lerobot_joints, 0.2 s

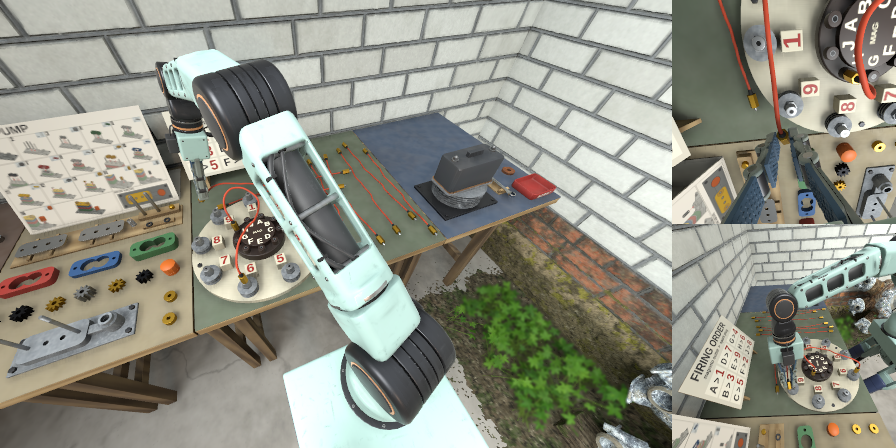R joints -19 46 -2 59 15 73 94, 618 260 127, -4 23 -97, -99 -17 0, 16. Torso joints 308. Base. Camera -9 105 591, 60 -25 -76, -38 -92 0
{"j1.pos": -19.2, "j2.pos": 46.0, "j3.pos": -2.0, "j4.pos": 59.2, "j5.pos": 15.3, "j6.pos": 73.3, "j7.pos": 93.9, "grip.pos": 11, "t1.pos": 308.3, "forward.pos": 0.0, "left.pos": 0.0, "turn_left.pos": 0.0}

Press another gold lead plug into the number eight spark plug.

{"j1.pos": -28.9, "j2.pos": 43.6, "j3.pos": -5.6, "j4.pos": 60.7, "j5.pos": 5.5, "j6.pos": 76.1, "j7.pos": 96.4, "grip.pos": 0, "t1.pos": 308.3, "forward.pos": 0.1, "left.pos": -0.1, "turn_left.pos": 0.0}
